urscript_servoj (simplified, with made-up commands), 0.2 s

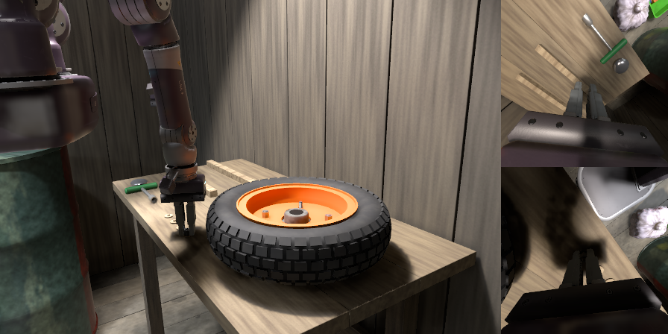R joints -48 56 44 68 0 12 -20, 308 91 16, 0 0 -100, -93 37 0, 12. L joints 41 37 26 93 0 24 1, 359 452 187, 0 0 -100, -67 74 0, 13. Torso joints 830. Base. Camera 142 -721 380, 36 89 -27, 92 -39 -4
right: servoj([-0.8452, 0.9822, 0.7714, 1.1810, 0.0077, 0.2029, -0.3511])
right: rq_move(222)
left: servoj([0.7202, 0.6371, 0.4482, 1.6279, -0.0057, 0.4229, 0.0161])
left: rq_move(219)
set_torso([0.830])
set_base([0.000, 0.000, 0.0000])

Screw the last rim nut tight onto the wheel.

right: servoj([-0.8436, 0.9419, 0.7763, 1.2101, 0.0077, 0.2106, -0.3613])
right: rq_move(236)
set_base([0.000, 0.000, -0.0002])
